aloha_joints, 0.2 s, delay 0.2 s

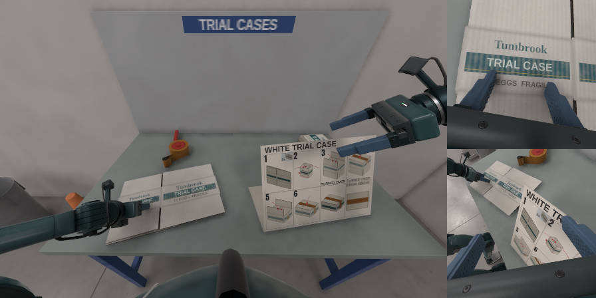R joints 47 72 -17 112 -62 80 -30, 417 -256 356, 27 73 -63, 93 -36 -2, 110. L joints 31 79 -68 125 -159 53 81, 407 346 26, 58 7 -81, 18 -98 4, 69. Torso joints 387. Base. Camera 115 3 547, 79 3 -62, 4 -100 0
[0.545, 1.374, -1.187, 2.175, -2.769, 0.920, 1.412, 0.63, 0.814, 1.255, -0.305, 1.952, -1.078, 1.404, -0.527, 1.00, 0.387, 0.000, 0.000, 0.000]

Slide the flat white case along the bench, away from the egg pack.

[0.536, 1.523, -1.215, 2.050, -2.571, 0.546, 1.066, 0.64, 0.824, 1.247, -0.311, 1.951, -1.084, 1.409, -0.521, 1.00, 0.386, 0.000, 0.000, 0.000]
